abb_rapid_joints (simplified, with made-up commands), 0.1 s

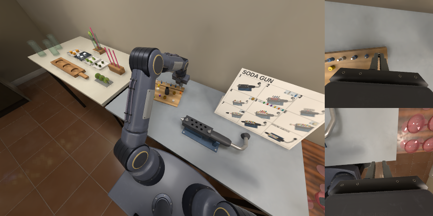R joints -11 -15 -33 108 -28 79 -17, 267 -420 182, 0 0 -100, -1 -100 0, 20. L joints -7 42 -14 76 -13 45 2, 629 254 54, 30 0 -95, 0 -100 0, 6. Torso joints 495. Base. Head 33 54. Camera 34 39 619, 49 31 -81, 54 -84 0
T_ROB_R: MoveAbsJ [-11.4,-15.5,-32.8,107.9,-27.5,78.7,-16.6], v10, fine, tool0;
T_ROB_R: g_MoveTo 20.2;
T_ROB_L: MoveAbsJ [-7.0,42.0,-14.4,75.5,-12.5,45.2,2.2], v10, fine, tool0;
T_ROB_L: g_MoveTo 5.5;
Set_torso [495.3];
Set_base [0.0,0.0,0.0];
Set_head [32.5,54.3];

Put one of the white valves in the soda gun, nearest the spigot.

T_ROB_R: MoveAbsJ [-11.4,-15.5,-32.8,108.0,-27.6,78.6,-16.6], v10, fine, tool0;
T_ROB_L: MoveAbsJ [-8.8,39.1,-14.6,75.1,-12.8,48.9,2.8], v150, fine, tool0;
T_ROB_L: g_MoveTo 0.0;
Set_base [-0.2,0.0,0.0];
